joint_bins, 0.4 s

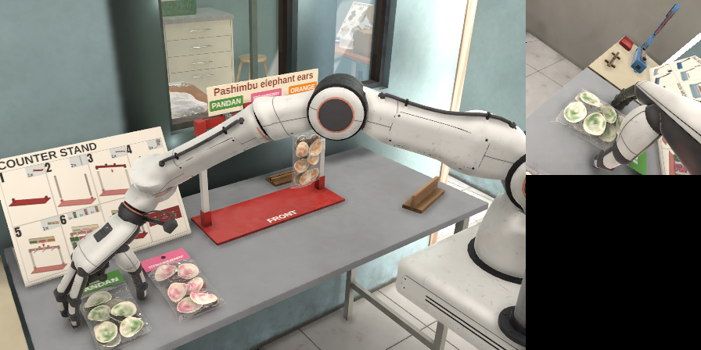R joints -44 69 52 -123 -46 116, 558 636 21, 0 2 -100, 1 100 2, 122, tips 22 -5 176, 34 138 178, 9 138 178, -14 57 94, -30 55 85. Torso joints 575. Base. Camera -327 810 722, 76 -49 -43, -54 -84 -1

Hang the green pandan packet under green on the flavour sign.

128 130 126 126 128 131 213 128 133 128 128 124 128 128 125 128 128 128 128 128 128 128 128 128 128 128
